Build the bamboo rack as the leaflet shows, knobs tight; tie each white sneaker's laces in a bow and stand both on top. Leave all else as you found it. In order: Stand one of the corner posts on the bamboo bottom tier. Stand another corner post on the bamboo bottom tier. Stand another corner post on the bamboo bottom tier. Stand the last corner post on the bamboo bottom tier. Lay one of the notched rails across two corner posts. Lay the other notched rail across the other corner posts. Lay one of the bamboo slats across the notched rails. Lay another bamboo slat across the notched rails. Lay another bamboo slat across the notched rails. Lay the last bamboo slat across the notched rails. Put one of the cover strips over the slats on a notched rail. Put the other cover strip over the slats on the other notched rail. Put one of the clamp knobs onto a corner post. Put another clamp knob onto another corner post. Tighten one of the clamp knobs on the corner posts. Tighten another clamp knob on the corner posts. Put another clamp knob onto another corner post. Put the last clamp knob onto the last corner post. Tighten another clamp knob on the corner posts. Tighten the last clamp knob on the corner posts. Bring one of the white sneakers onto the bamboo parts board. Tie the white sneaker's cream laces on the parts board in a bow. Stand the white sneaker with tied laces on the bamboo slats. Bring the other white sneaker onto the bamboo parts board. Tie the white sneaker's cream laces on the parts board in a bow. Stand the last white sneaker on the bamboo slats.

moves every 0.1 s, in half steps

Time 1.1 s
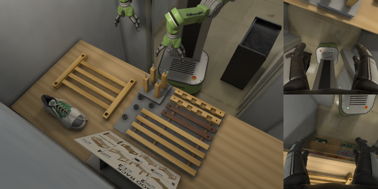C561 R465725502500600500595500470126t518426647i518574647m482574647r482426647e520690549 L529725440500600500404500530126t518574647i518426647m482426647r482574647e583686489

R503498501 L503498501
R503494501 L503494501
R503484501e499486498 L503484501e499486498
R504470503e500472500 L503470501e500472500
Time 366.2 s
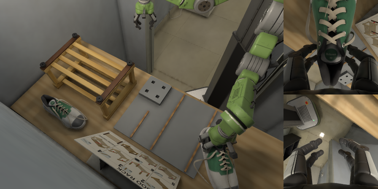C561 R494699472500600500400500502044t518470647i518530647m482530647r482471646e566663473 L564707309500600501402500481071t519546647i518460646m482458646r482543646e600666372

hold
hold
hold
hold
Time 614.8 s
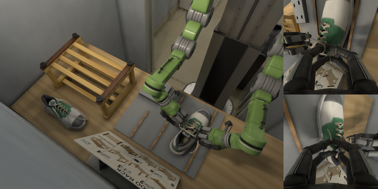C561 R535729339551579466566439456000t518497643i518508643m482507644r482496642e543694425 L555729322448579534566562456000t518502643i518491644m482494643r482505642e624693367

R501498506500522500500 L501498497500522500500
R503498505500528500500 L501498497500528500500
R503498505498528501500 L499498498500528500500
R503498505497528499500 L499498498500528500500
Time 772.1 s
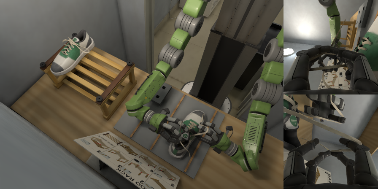C561 R532709316581493441508403522052t519462647i518530646m482506643r482494642e526694413 L551715329419479554482598511000t517503630i518493632m482460647r482532646e626697362

R514520549525488465500
R512522550508490462500
R506514533501494475500
R502504512499498489500
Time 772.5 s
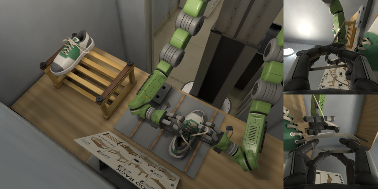C561 R534713325581480445484402511052t519462647i518531646m482506643r482494642e527697416 L551715329419479554482598511000t517503630i518493632m482460647r482532646e626697362

hold
hold
hold
hold
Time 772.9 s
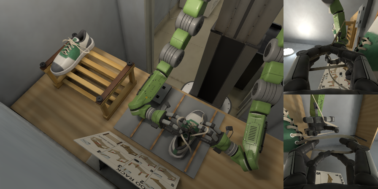C561 R534713325581479446483402512052t519462647i518531646m482506643r482494642e527697416 L551715329419479554482598511000t517503630i518493632m482460647r482532646e626697362

hold
hold
hold
hold
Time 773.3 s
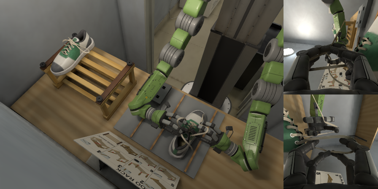C561 R534713325581479446483402512052t519462647i518531646m482506643r482494642e527697416 L551715329419479554482598511000t517503630i518493632m482460647r482532646e626697362

hold
hold
Rt500507500i500512500
hold
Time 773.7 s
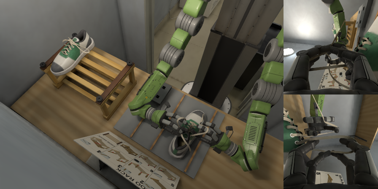C561 R534713325581479446483402512053t519464647i518533647m482506643r482494642e527697416 L551715329419479554482598511000t517503630i518493632m482460647r482532646e626697362

hold
hold
hold
hold
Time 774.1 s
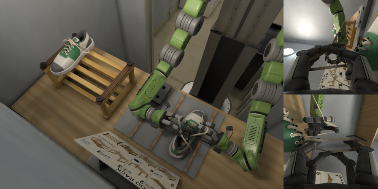C561 R534713325581479446483402512056t519469647i518541646m482506643r482494642e527697416 L551715329419479554482598511000t517503630i518493632m482460647r482532646e626697362

hold
hold
hold
R511500512496500502500 L492498493504500498500
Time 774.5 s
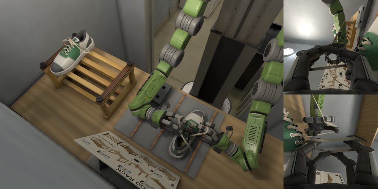C561 R534713325581479446483402512056t519469647i518541646m482506643r482494642e527697416 L551715329419479554482598511000t517503630i518493632m482460647r482532646e626697362

R520504521494502505500 L484498486504502495500
R524510519498502510500 L479498486501502488500
R522512511503500514500 L480500492497500486500
R514506506503500510500 L487498497496500488500
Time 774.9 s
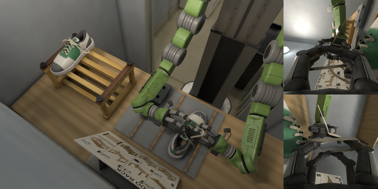C561 R538715328582483445488402513056t519469647i518541646m482506643r482494642e531700421 L548715326418483555488598513000t517503630i518493632m482460647r482533646e624695359

R506502503 L496498502
hold
L501498502498498501500
hold
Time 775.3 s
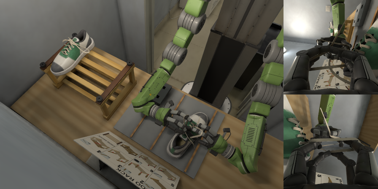C561 R539716328582486445491401512056t519469647i518541646m482506643r482494642e532700421 L547715326418486555492599512000t517503630i518493632m482460647r482532646e624695359

hold
hold
Ri500508500
hold
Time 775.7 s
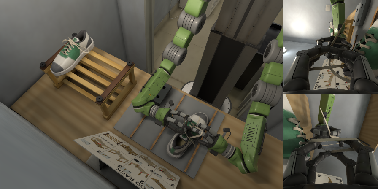C561 R539716328582486445491401512056t519469647i518542647m482506643r482494642e532700421 L547715326417486555491599512000t517503630i518493632m482460647r482532646e624695360

hold
hold
hold
hold
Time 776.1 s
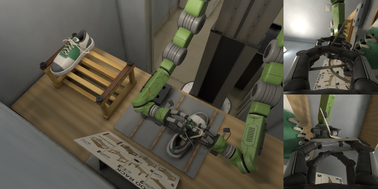C561 R539716328582486445491401512058t519470646i518544647m482506643r482494642e532700421 L547715326417486555491599512000t517503630i518493632m482460647r482532646e624695360

hold
hold
hold
Lm500494500r500499500
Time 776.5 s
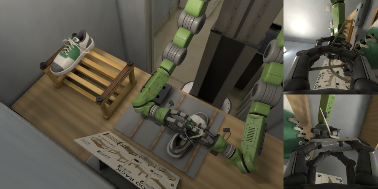C561 R539716328582486445491401512058t519470646i518544647m482506643r482494642e532700421 L547715326417486555491599512000t517503630i518493632m482460647r482532646e624695360

hold
hold
hold
hold
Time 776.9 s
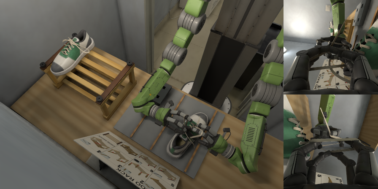C561 R539716328582486445491401512058t519470646i518544647m482506643r482494642e532700421 L547715326417486555491599512000t517503630i518493632m482459647r482532646e624695360

hold
hold
hold
hold
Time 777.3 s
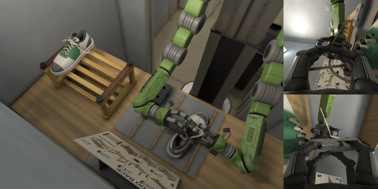C561 R539716328582486445491401512058t519470646i518544647m482506643r482494642e532700421 L547715326417486555491599512000t517503630i518493632m482459647r482532646e624695360

hold
R508498503505500504500 L497500508495500496500
R514500502507500510500 L494500514492500493500
R519502502509500513500 L493498517490500489500
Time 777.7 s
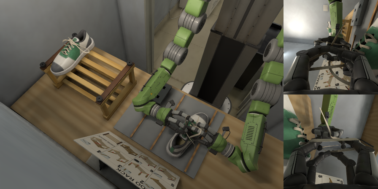C561 R540716328583491445496401509058t519470646i518544647m482506643r482494642e533700422 L546716328417491555495600509000t517503630i518493632m482458647r482531646e624696361

R518500500508500512500 L495498516492500488500
R512498501505500506500 L496498509495500494500
R505498502
L501500502
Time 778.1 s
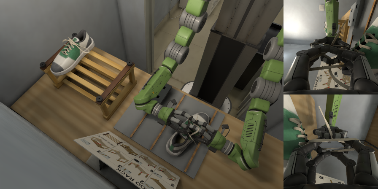C561 R542717328583497444500400506058t519470646i518544647m482506643r482494642e534701424 L545716329417496555499600505000t517503630i518493632m482458647r482531646e624696364

hold
hold
hold
hold
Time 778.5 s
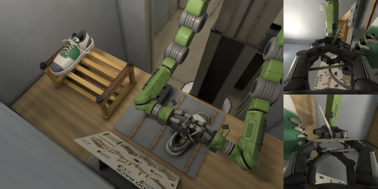C561 R542717328583497445500400506058t519470646i518544647m482506643r482494642e534701424 L545716329417496555499600505000t517503630i518493632m482458647r482531646e624696364

hold
hold
hold
hold
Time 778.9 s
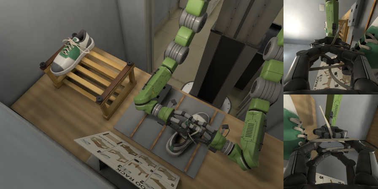C561 R542717328583497445500400506058t519470646i518544647m482506643r482494642e534701424 L545716329417496555499600505000t517503630i518493632m482458647r482531646e624696364

L501498502
hold
hold
hold
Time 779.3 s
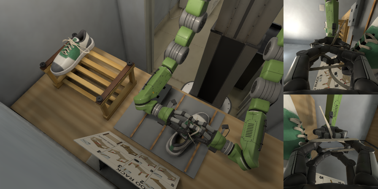C561 R542717328583497445500400506058t519470646i518544647m482506643r482494642e534701424 L545716329417496555499600505000t517503630i518493632m482458647r482531646e624696364

hold
hold
hold
hold
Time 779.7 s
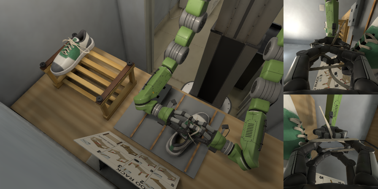C561 R542717328583497445500400506058t519470646i518544647m482506643r482494642e534701424 L545716329417496555499600505000t517503630i518493632m482458647r482531646e624696364

hold
hold
hold
hold
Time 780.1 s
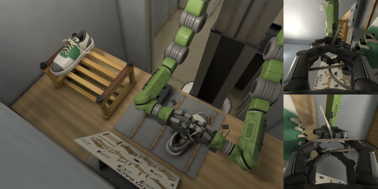C561 R542717328583497445500400506058t519470646i518544647m482506643r482494642e534701424 L545716329417496555499600505000t517503630i518493632m482458647r482531646e624696364

hold
hold
hold
hold
hold
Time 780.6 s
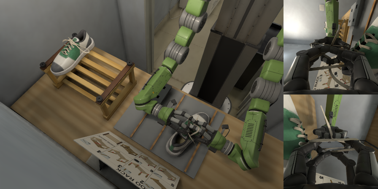C561 R542717328583497445500400506058t519470646i518544647m482506643r482494642e534701424 L545716329417496555499600505000t517503630i518493632m482458647r482531646e624696364

hold
hold
R506498499501500502500 L497498506499500498500
R512498496502500504500 L493498508496500497500
R513498495504500503500 L491498509496500497500
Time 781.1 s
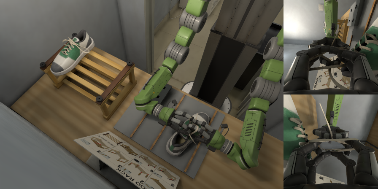C561 R543717327583499445502400505059t519470646i518544647m482506643r482494642e535701423 L544716330417498555500600505000t517503630i518493632m482458647r482531646e624696365

R513498495 L491498509496502497500
R512500496503500501500 Lr500500501
R508500498 Lr500502502
Lr500503502
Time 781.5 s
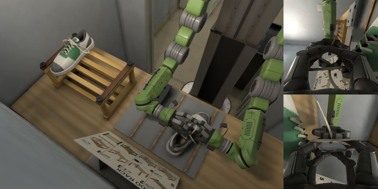C561 R543717326583500445503400503059t518470646i518545647m482506643r482494642e535700423 L543716331417500556502600503000t517503630i518493632m482458647r482530647e624696365

Lr500504501
Lr500504500
Lr500504499
R512502496501502497500 L497500506498500501500r500504498
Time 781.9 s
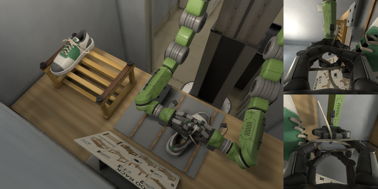C561 R543717326583500445502400503059t518470646i518545647m482506643r482494642e535700423 L543716331417500556501600503000t517503629i518493632m482458647r482531647e624696365

R514504493504502495500 L496502509496500502500r500504497
R515502494 L496506509
R512500498 L494508510498500501500r500506499
Rt500498501 Lr500510502
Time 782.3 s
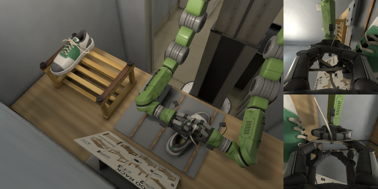C561 R544717326583501445502400501058t518470646i518544647m482506643r482494642e535700422 L542716332416501555501600500000t517503630i518493632m482458647r482528644e624697366

Lr500508503
Rt501497501 L497506506501502502500r500507503
Rt501497501
Lr500508502
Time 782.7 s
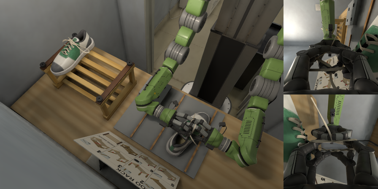C561 R544717326583501445502400501059t519469647i518543647m482506643r482494642e535700422 L542717332416501555501600500000t517504631i518494632m482458647r482528646e624697366

Lr500510502
Lr500512502
Lr500514501
Rt500499501 Lm500511500r500508500
Rt500499500 Lm500511502r500503499
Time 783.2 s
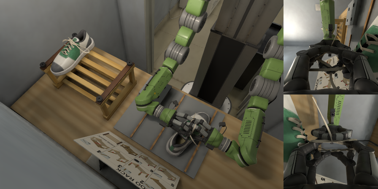C561 R544717326583501445502400501059t519468647i518543647m482506643r482494642e535700422 L542717332416501555501600499000t517503630i518493632m482460647r482530648e624697366

Lm500518498r500497499
Rt500500499 Lm500518496r500490500
Lm500518496r500483495
Rt500498500 Lm500514497r500483495
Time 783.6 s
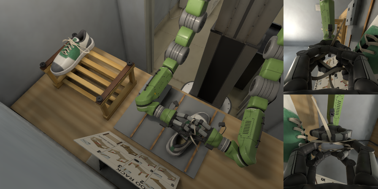C561 R544717325583501445502400501056t518471646i518543647m482506643r482494642e535700422 L542717332417501555501600500000t517502629i518493632m482479645r482520646e624697366

Lm500513498r500483494
Rt500498501 Lm500513497r500487496
Lm500513497r500488497
Lm500513496
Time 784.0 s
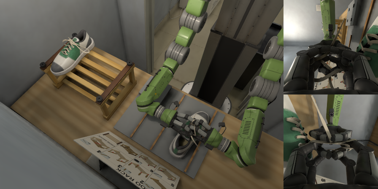C561 R545718325583500445501400501056t518470646i518542647m482506643r482494642e535701423 L542717332417500555500600500000t517504631i518494632m482490643r482504641e624697366

Lm500512496
hold
Rt500499500
hold
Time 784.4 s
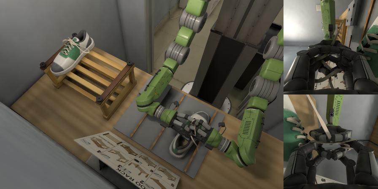C561 R545718325583500445501400501056t518470646i518542647m482506643r482494642e535701423 L542717332417500555500600500000t517505631i518494632m482492644r482503642e624697366

Rt500517501i500486500
Rt500520498
Rt500522496i500482497
Rt500520494i500483497
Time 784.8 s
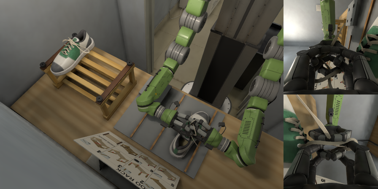C561 R545717325583500444501400501024t518489645i518529647m482506643r482494642e535701423 L542717332417500555500600501000t517505631i518494632m482492644r482504642e624697366

Ri500485497
Ri500487497
Ri500487497
Ri500488497
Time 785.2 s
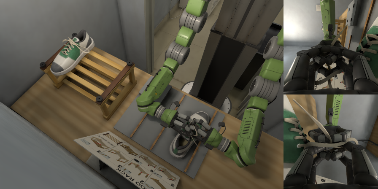C561 R545717325583500444501400501000t518502642i518515644m482506643r482494642e536701423 L542717332417500555500600501000t517505631i518494632m482492644r482504642e624697366

Ri500488497
Ri500487496
Ri500487496
R501500502i500486495
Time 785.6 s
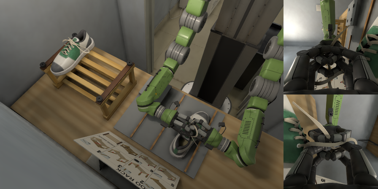C561 R545717325583500444501400501000t518499643i518511644m482506643r482494642e535701423 L542717332417500555500600501000t517505631i518494632m482492644r482504642e624697366

hold
hold
hold
hold
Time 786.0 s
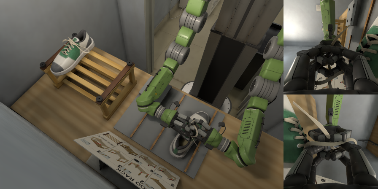C561 R545717325583500444501400501000t518499643i518510644m482506643r482494642e535701423 L542717332417500555500600501000t517505631i518494632m482492644r482504642e624697366

hold
hold
hold
hold
hold
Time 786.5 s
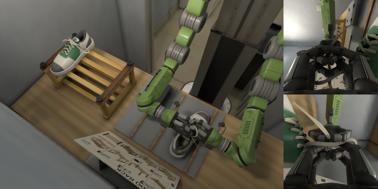C561 R545717325583500444501400501000t518499643i518510644m482506643r482494642e535701423 L542717332417500555500600501000t517505631i518494632m482493644r482504642e624697366

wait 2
R495502507500500500500 L507500496
R488504511503500501500 L514504493
R486506512505500504500 L516506492495500496500
R486508512506500508500 L515510490491500491500
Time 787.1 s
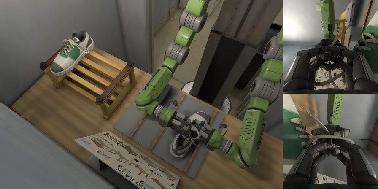C561 R543719326583502444502400499000t518498643i518510644m482506643r482494642e535701423 L544718331417501555501600499000t517505631i518494632m482492644r482504642e624697365

R490510512509500513500 L512512492490500485500
R492512511511500517500 L511512494489500483500
R497508506506500512500 L506506499492500488500
R497500504503500505500
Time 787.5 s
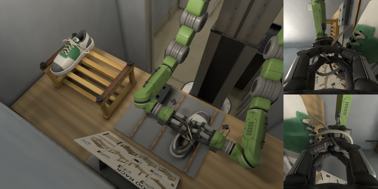C561 R541721328582513445511401493000t518498643i518509644m482506643r482494642e535700424 L546721329417513555511599492000t517505631i518494632m482493644r482504642e625696365

hold
hold
R501500502
hold
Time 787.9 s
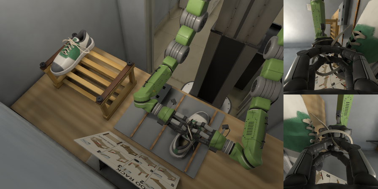C561 R541721328582514445512401492000t518498643i518509644m482506643r482494642e535700424 L546721329417514555511599492000t517505631i518494632m482493644r482504642e625696365

hold
hold
hold
hold
